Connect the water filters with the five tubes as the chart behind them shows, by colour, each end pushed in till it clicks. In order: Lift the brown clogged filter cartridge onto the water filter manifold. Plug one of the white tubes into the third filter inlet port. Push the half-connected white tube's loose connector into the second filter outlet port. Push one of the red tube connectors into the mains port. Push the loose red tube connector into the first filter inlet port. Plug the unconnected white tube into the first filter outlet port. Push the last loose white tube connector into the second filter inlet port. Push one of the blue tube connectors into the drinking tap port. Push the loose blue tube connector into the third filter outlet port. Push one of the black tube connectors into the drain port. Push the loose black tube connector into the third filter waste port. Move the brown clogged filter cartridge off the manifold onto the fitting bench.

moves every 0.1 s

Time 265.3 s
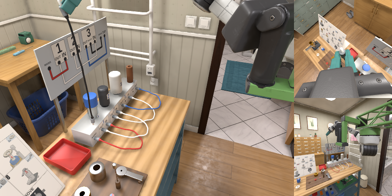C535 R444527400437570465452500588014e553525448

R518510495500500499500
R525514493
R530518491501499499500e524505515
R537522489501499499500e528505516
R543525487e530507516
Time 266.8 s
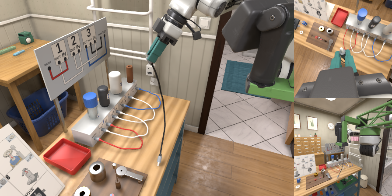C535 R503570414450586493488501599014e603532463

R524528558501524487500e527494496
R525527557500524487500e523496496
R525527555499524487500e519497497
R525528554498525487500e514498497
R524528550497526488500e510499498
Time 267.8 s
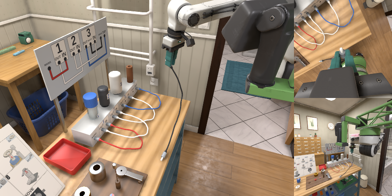C535 R526600463492599508573500568014e617533462

R512527525495528495500e498509503
R511527522495528496500e498509503
R511526521494528497500e500512503
R510526520494528498500e501514503
R510527520494528498500
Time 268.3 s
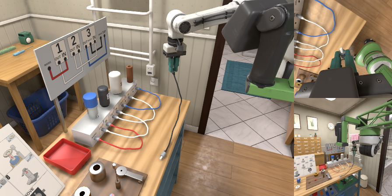C535 R532614475500600499597500523014e616540464

R509527520493528499500
R509527521493528500500
R509527521493527500500
R509532520492526501500e504524502
R509539519489525503500e506529501
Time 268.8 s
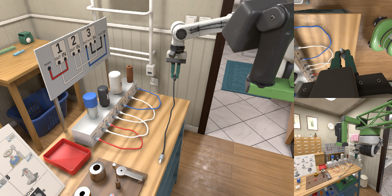C535 R537630485496599484597500474014e617551465

R509548515486519505500e506539500
R509555510484512506500
R508558505483504507500
R507557501483499507500
R505550499488498505500e484541495
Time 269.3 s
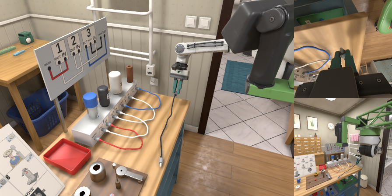C535 R541659489482589457592500461014e616576464

R503540499493499503500e484528496
R501527500
R501518500
R500508500
hold
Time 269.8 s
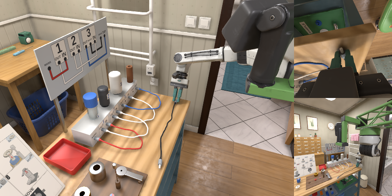C535 R542670489481587454592500462014e611586463

hold
hold
R500499500500500500524
hold
hold
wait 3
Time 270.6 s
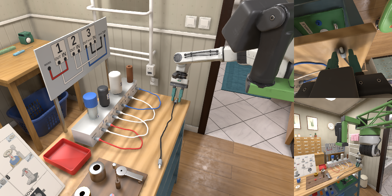C535 R541670489481587454592500462033e611586463

hold
hold
R501496500
R500489500501500500500
R500483500506500498500
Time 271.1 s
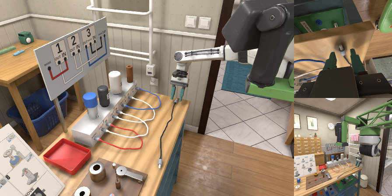C535 R542667489481587455592500462038e612584463

R499480499514500494500
R500484498521500491500e514466505
R499491497525499490500
R499496497526499490500
R499497497527500490500
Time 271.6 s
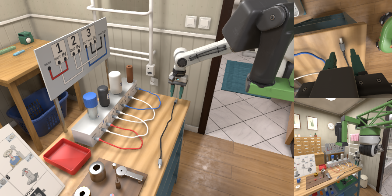C535 R541661488498600494593500463038e617570465

R499498497528500489500
R499498497527500489500
R498497498525500490500
R499497499522500492500e477497503
R499498499517499494500
